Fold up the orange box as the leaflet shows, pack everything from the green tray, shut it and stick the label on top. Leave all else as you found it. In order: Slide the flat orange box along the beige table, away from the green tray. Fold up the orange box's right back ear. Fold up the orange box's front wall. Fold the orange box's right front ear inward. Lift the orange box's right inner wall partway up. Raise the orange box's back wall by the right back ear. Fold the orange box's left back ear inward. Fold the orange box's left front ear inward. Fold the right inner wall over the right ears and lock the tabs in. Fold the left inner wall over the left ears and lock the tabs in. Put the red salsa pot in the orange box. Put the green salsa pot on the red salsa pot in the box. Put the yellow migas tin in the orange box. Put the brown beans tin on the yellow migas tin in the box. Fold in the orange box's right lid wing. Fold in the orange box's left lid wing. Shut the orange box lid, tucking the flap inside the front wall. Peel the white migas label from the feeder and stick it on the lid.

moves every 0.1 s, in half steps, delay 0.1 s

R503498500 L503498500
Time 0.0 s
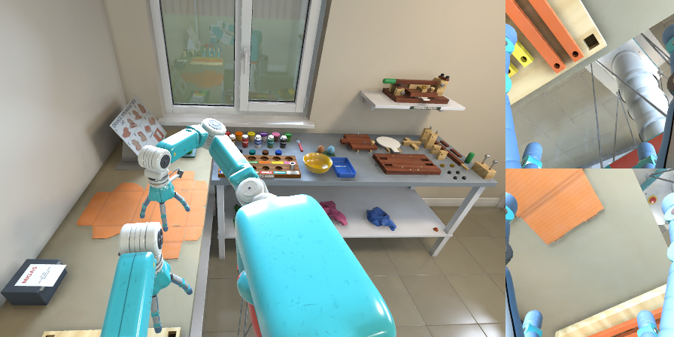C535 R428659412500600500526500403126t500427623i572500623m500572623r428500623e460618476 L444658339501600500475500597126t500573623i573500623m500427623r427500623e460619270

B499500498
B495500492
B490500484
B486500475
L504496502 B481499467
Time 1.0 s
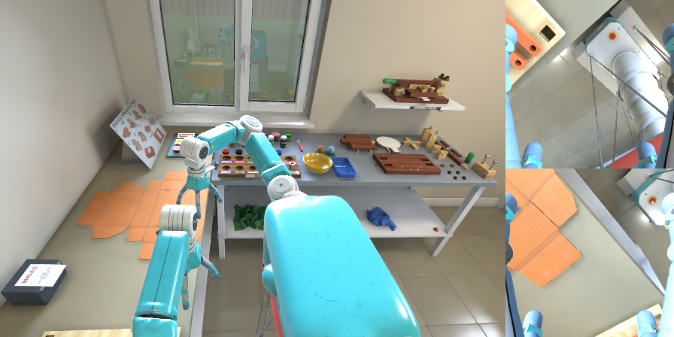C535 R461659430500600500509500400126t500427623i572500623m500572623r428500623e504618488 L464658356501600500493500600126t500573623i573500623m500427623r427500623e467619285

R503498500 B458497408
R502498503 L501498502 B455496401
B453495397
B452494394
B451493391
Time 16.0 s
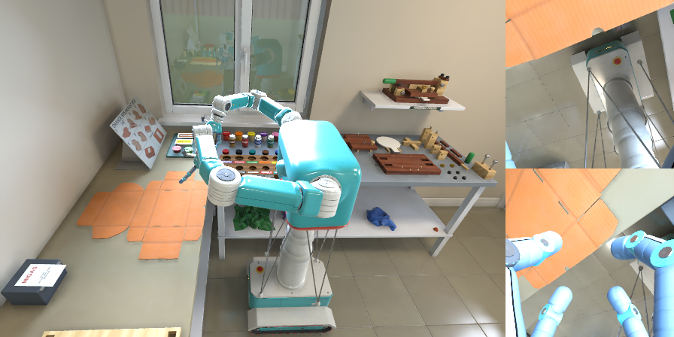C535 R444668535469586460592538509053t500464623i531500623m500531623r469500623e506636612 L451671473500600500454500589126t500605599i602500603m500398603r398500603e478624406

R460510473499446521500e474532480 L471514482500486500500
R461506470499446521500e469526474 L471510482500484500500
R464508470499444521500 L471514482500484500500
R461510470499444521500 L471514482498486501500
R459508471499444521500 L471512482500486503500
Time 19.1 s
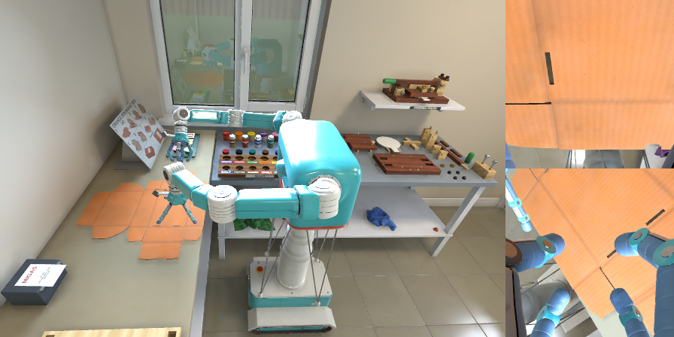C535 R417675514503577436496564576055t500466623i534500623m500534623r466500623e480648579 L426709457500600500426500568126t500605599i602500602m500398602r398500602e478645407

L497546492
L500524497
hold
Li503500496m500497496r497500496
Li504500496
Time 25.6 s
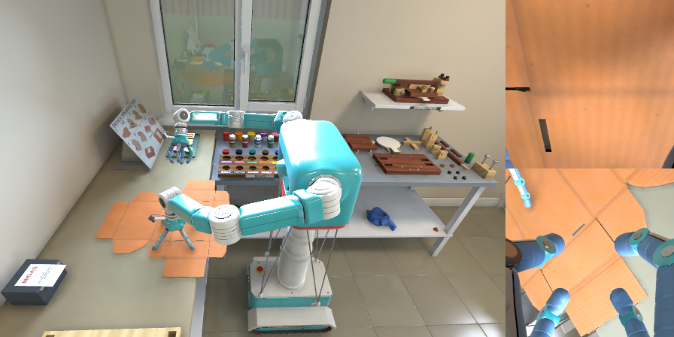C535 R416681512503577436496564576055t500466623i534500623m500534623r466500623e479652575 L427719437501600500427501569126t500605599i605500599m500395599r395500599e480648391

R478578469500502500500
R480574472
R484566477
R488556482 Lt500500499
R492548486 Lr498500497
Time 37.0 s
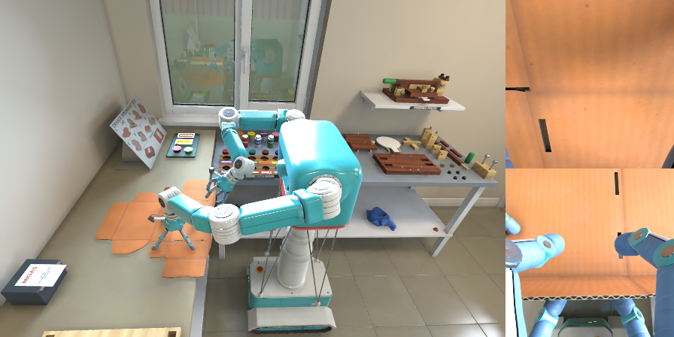C535 R456697478437577498552544573056t500466623i534500623m500535623r463500623e472635547 L427719437501600501427500568126t500605599i605500598m500395599r395500599e480648392

R433506497499500493500r506500499
R436518500501500492500m500498500r507500499
R454518500499502493500m500501500
Rm500502501r507500500
R508496501r506500500
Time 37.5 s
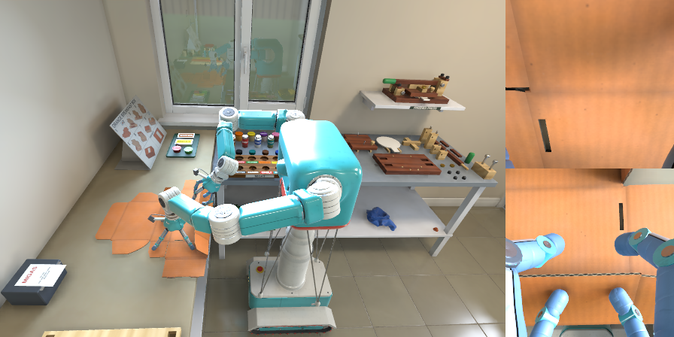C535 R445699477442581497554541573054t500466623i534500623m500533623r465500622e472636549 L427719437501600500427500568126t500605599i605500599m500395599r395500599e480648392

R537484501
R557486504
R562494504500500497500e499492496
R555506515502500493500r500500501
R541516529501500489500r499500501
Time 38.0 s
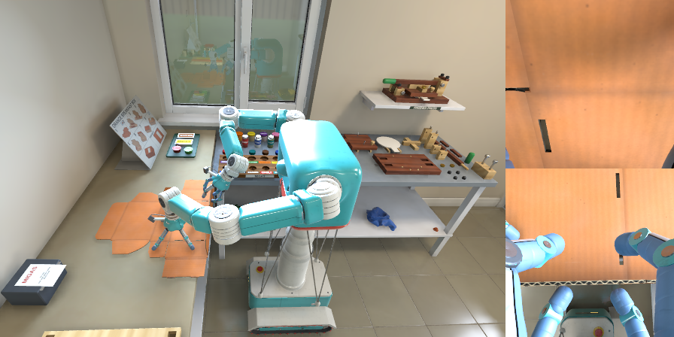C535 R459698479443582498555540573055t500466623i534500623m500534623r470500623e472635549 L427719437501600501427500568126t500605599i605500598m500395599r395500599e480649391

R522520554500500484500r498500501
R504522576502500480500r497500500e510518584 Li499500501
R494522586501500479500r497500500
R489524586500500477500r497500500
R481524576501500479500
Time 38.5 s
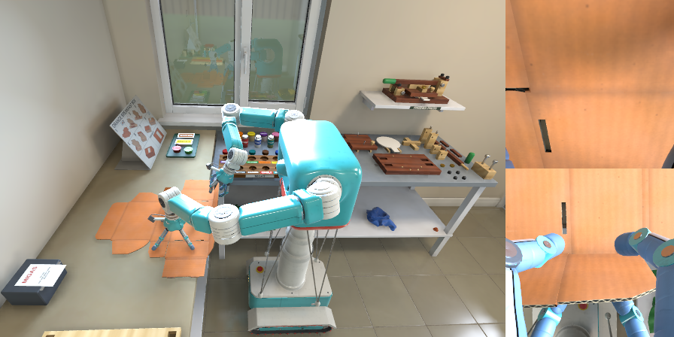C535 R461704499459591498562529573055t500466623i534500623m500534623r467500623e475638570 L427719437501600500427500568126t500605599i605500599m500395599r395500599e480648391

R474524561501500482500
R464516541502500486500
R451504521501500492500
R445492498 Lm500498496r499500499
R443484479500500497500
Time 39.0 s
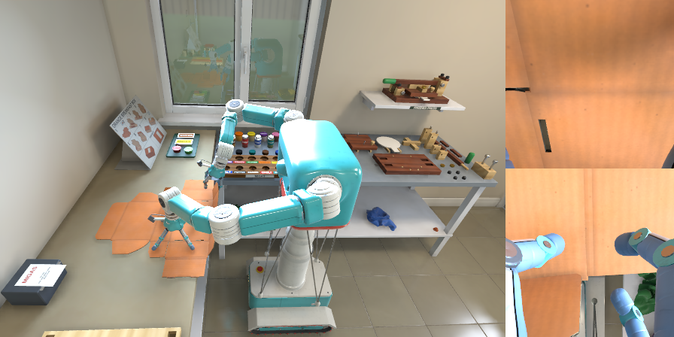C535 R452707509469595499564522573055t500466623i534500623m500534623r465500623e479638579 L427719437501600500427500568126t500605599i605500598m500395599r395500599e480648391

R449480461 Lr499500498
R459478448
R475484459 Li499500502
R489492480
Rr500500499
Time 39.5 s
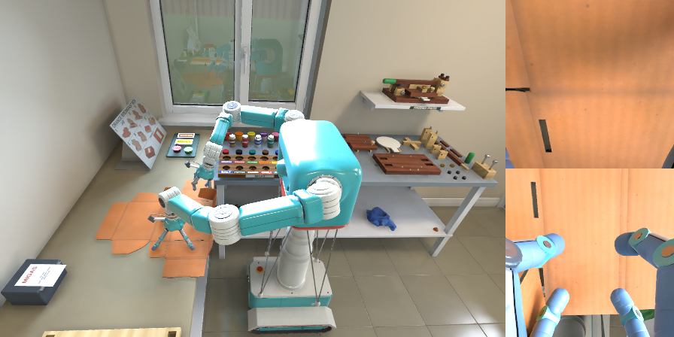C535 R442703499469595499564521574055t500466623i534500623m500534623r466500623e475637569 L427719437501600500427500568126t500605599i605500599m500395599r395500599e480648391

hold
hold
hold
R495498474499500493500
R495498448500500487500
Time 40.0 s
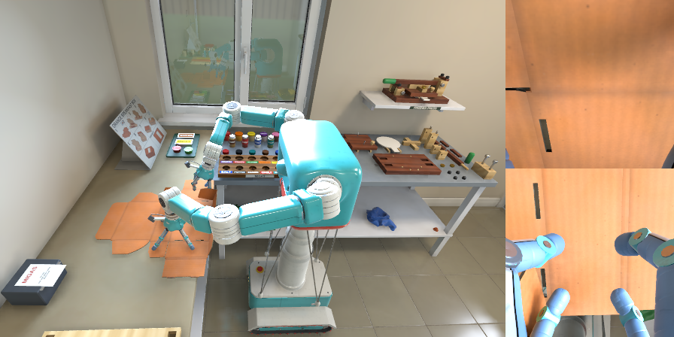C535 R442703499470595499564521573055t500466623i534500623m500534623r466500623e475637569 L427719437501600500427501568126t500605599i605500600m500395599r395500599e480648392

R501502440502500483500e486500434 Li500500499
R512508444502502483500r499500501
R523514446501502489500
R532518450501500494500
R522510470
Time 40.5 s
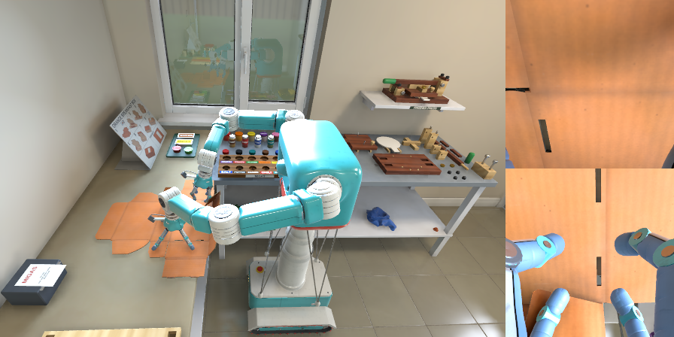C535 R446705483482598500567512573055t500466623i534500623m500534623r466500623e472638554 L427719437501600500427500568126t500605599i605500598m500395599r395500599e480648392

R503500495r499500500
R477484526499500506500
R460472552499500511500 Li499500501
R461470569499500511500r499500500
R470474575499500508500
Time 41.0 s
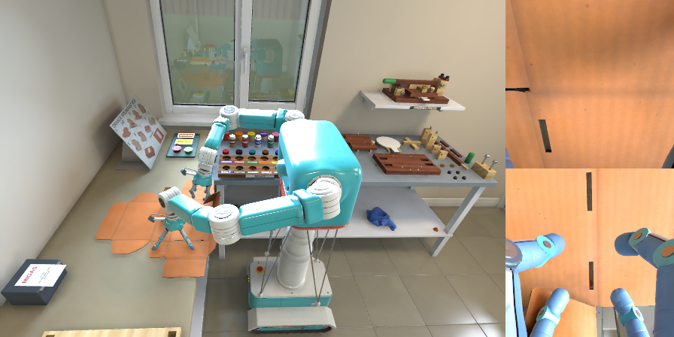C535 R441702491476597499566517573055t500466623i534500623m500534623r466500623e473636560 L427719437501600500427500568126t500605599i605500599m500395599r395500599e480648392

R479478580499498508500 Lr499500499
R487480584496494508500r501500500 Lt500499500
R498486575489486506500
R508490565481476505500
R518498555474462503500
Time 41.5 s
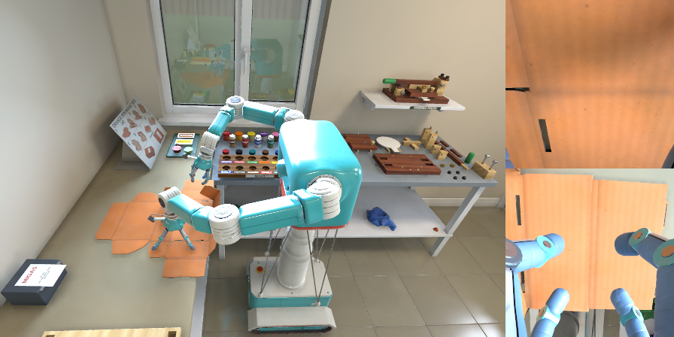C535 R439697511470595488556528578055t500466623i534500623m500534623r466500623e481633584 L427719437501600501427500568126t500605599i605500598m500395599r395500600e480648391

R523504548467452500500 Lt500500499
R528508545465448497500
R529506543463448499500 Lr498500497
R528506542464448500500
R525508541464450500500
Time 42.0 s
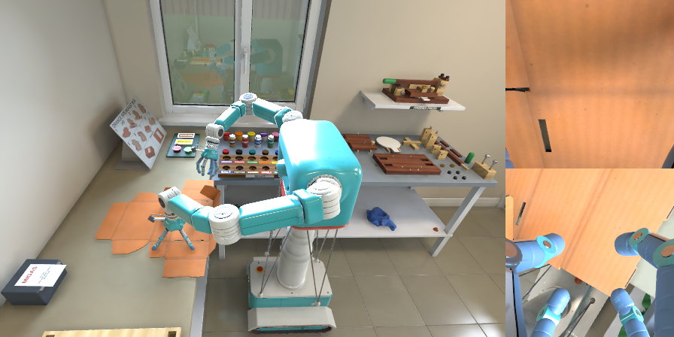C535 R448698523486584447518554582055t500466623i534500623m500534623r466500623e499638606 L427719437501600501427500568126t500605599i605500598m500395599r395500599e480648392

R519518534467456500500 Li499500502
R514528524470464501500
R510540513479478499500
R504548499487490500500
R501542482491496502500
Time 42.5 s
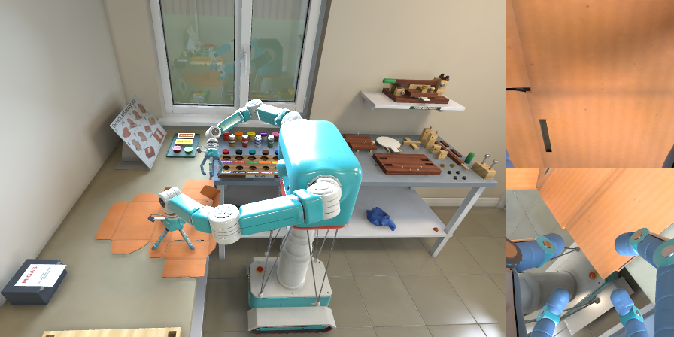C535 R452707528502569428498572569055t500466623i534500623m500534623r466500623e505651610 L427719437501600500427500568126t500605599i605500600m500395599r395500599e480648392

R501530469494498499500
R501514456 Lt500500499m500498497
R500498449500500500500
R501464459e483480491 Li499500500
R499432473e487458500
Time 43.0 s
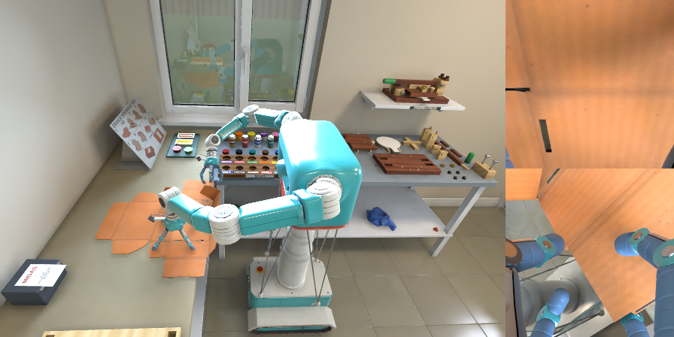C535 R452708517503567426497574567056t500466623i534500623m500535623r466500623e501653606 L427719437501600500427500568126t500605599i605500599m500395599r395500599e480648391

R497416477
R495418471499500498500 Li499500501
R492422461497500500500m500498499
R491426453496500501500m500497499
R492434445494500499500m500496499
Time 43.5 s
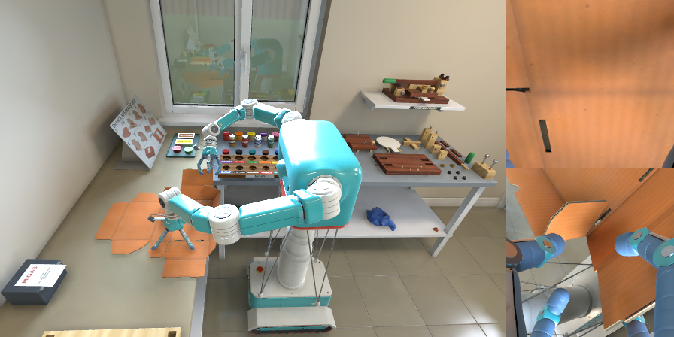C535 R451688509503566425497575566058t500466623i534500623m500537623r466500623e497645604 L427719437501600500427500568126t500605599i605500599m500395599r395500599e480648391

R492442438494500499500
R490452429494500499500m500496499
R492462425494500499500m500496499
R496478421m500496499
R498490417497500500500m500496500
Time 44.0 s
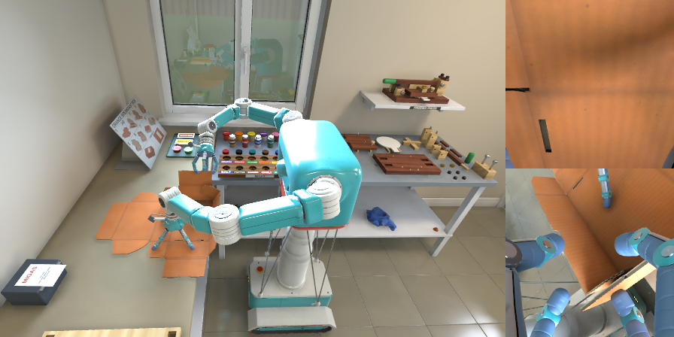C535 R450675489503562422498578562055t500466623i534500623m500534623r466500623e486641592 L427719437501600500427500568126t500605599i605500599m500395599r395500599e480648391

R499502414e463496440
R501510420
R499508450
R499502488 Li499500502
R496494534m500499500
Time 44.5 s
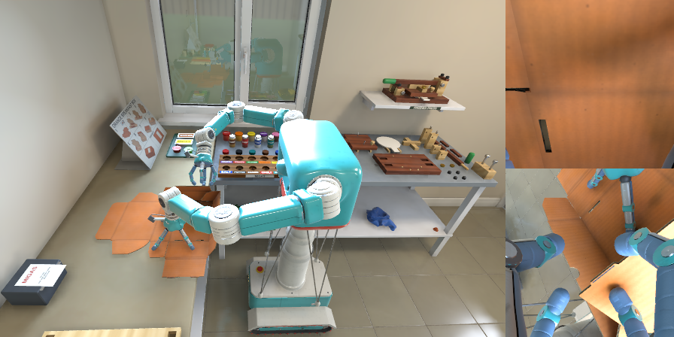C535 R450676474503562422498579562053t500466623i534500623m500532623r466500623e480640581 L427719437501600500427500568126t500605599i605500599m500395599r395500599e480648392

R498490568 Lr499500499
R498490581503500500500m500502501
R498490578
R495484568506500501500m500502500 Li499500501
R493472556507500499500m500502500
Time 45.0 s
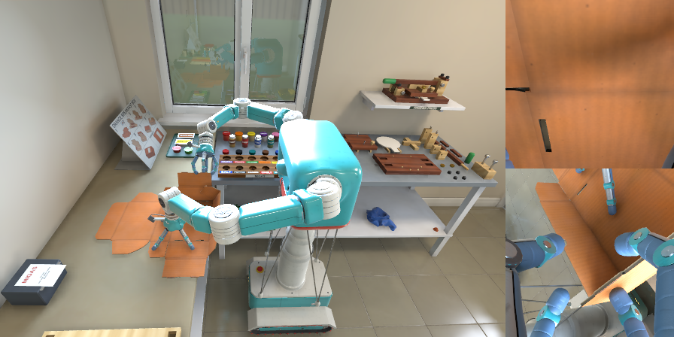C535 R450674492503563423498578563054t500466623i534500623m500533624r466500623e487639593 L427719437501600501427500568126t500605599i605500599m500395599r395500600e480648392

R491454540507500499500m500501500 Lr498500497
R490444529506500501500
R491462515
R495486504502500499500
hold
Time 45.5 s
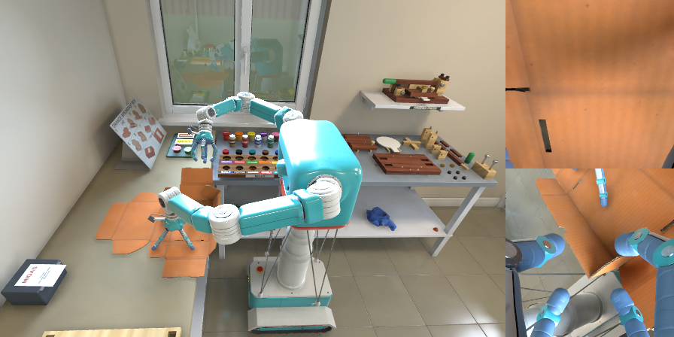C535 R448663500502567426498574567055t500466623i534500623m500534623r466500623e490633597 L427719437501600500427500568126t500605599i605500599m500395599r395500599e480648392

hold
R473510491519484508500t500504500i495500500m500494500r505500500
R448522483538470516500 Lt500499500
R439524474546464520500t500504500i495500500m500494500r505500500 Lt500499500
R441526477546464520500t500504500i496500500m500496500r504500500 Li498500502
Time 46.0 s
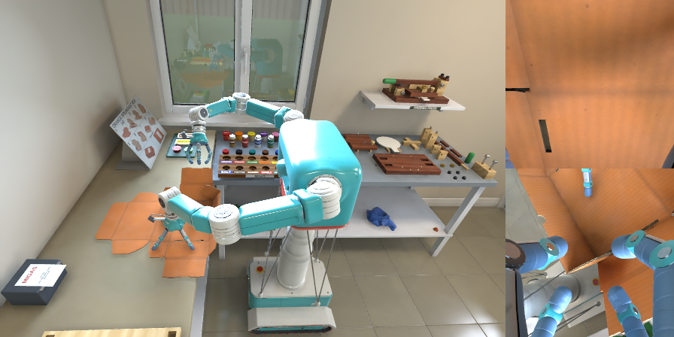C535 R439668498507583444477556580046t500470623i530500623m500529623r470500623e481630583 L427719437501600501427500568126t500605599i605500599m500395599r395500599e480648392

R443526479545466521500i495500499m500495499r505500499
R443526479545466521500t500511496i483500493m500483493r517500493 Lt500500499m500499498
R443526479545466521500t500503500i495500499m500495499r505500499 Lm500499498
R443528479545466521500t500499501i503500501m500504501r497500501
R444532478543468519500
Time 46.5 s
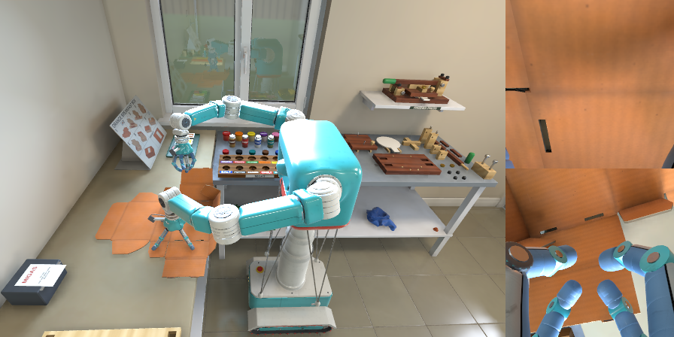C535 R424676493501599485443513581032t500476622i521500621m500521621r479500621e473625554 L427719437501600500427500568126t500605599i605500599m500395599r395500599e480648392

R450538478539470517500i506500502r494500502
R461546483532476515500
R469552486524482511500
R480560488513490507500
R491564489505494503500 Li498500503
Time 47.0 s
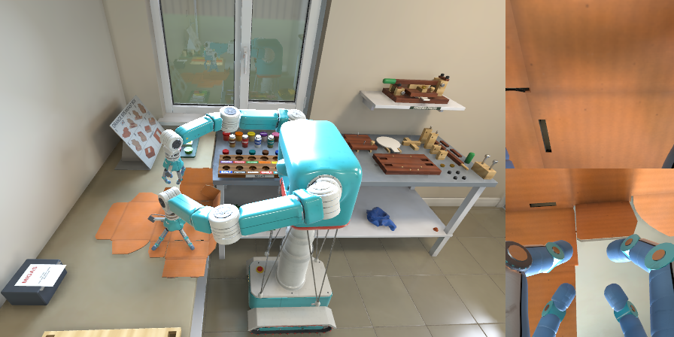C535 R414689489490599511428485567040t500473623i527500623m500527623r474500623e474631531 L427719437501600501427500568126t500605599i605500599m500395599r395500599e480648392

R497562492
R498554494
R498530494
hold
hold
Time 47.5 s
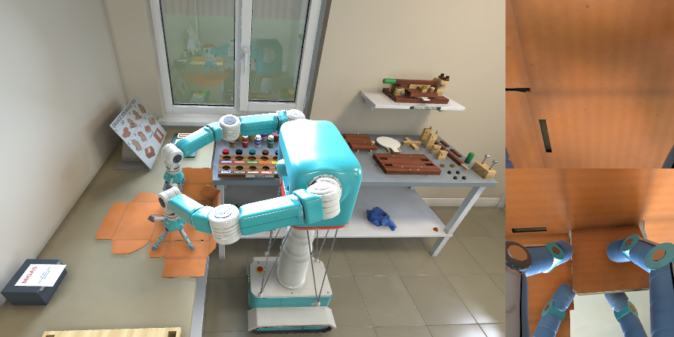C535 R414700488489599511427484566040t500473623i527500623m500527623r474500623e474637528 L427719437501600500427500568126t500605599i605500599m500395599r395500599e480648392

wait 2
R498500501t500504500i496500500m500497500r504500500 Lt500499500
Rt500505500i495500500m500496500r505500500 Li499500501r499500498
R498500501t500505500m500496500r505500500
R500500503497500500500t500505500i495500500m500496500r505500500
Rt500505500i495500500m500496500r505500500 Lt500500499
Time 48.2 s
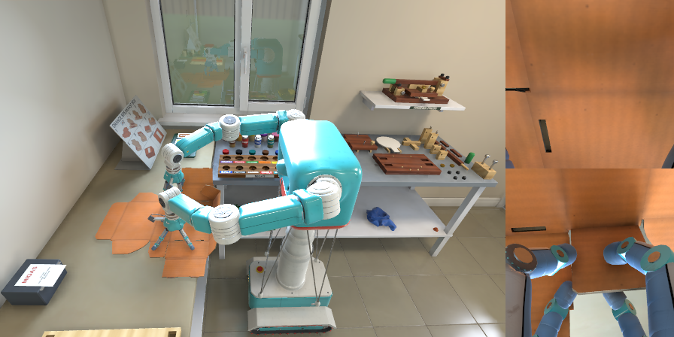C535 R413700488489599511427484566033t500478623i523500623m500524623r477500623e474637529 L427719437501600500427500568126t500605599i605500599m500395599r395500599e480648391

R500498503496500501500t500505500i495500500m500496500r505500500 Li498500502
R502498499494500499500t500505500i495500500m500496500r505500500
R502500499494500499500t500505500i495500500m500495500r505500500
R502500496494500499500t500505500i495500500r506500500
R501498494492500499500t500505500i495500500m500495500r506500500
